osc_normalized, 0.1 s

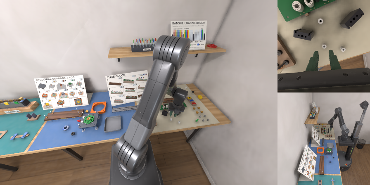R 317 -358 79, 0 0 -100, -27 -96 0, 26. Base. Head -9 41. Camera -86 -14 723, 74 -11 -66, -15 -99 0

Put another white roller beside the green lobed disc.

[0.004, 0.001, -0.016, 0.000, 0.000, 0.000, 0.53, 0.000, 0.000, 0.000, 0.000, 0.000]
